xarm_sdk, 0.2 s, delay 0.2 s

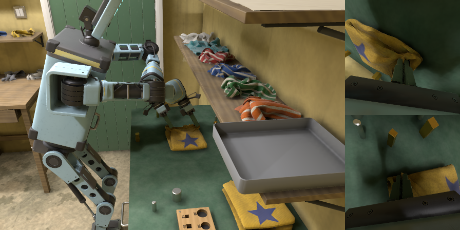R 590 41 837, 47 -37 -81, 0 -91 41, 3. L 446 44 835, 47 -37 -80, 0 91 -42, 3. Base. Camera 314 -1265 1600, 9 88 -47, 99 -11 0
right.set_servo_cartesian([589.8, 41.3, 837.5, 152.8, -25.0, 12.6])
right.set_gripper_position(24)
left.set_servo_cartesian([446.0, 43.9, 835.0, -152.7, 25.3, -167.5])
left.set_gripper_position(23)
base.move(0.0, 0.0, 0.0)

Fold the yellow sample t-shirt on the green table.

right.set_servo_cartesian([589.8, 41.3, 837.4, 152.7, -25.0, 12.6])
right.set_gripper_position(155)
left.set_servo_cartesian([445.8, 44.0, 835.1, -152.7, 25.2, -167.5])
left.set_gripper_position(154)
base.move(0.0, -0.2, 0.0)
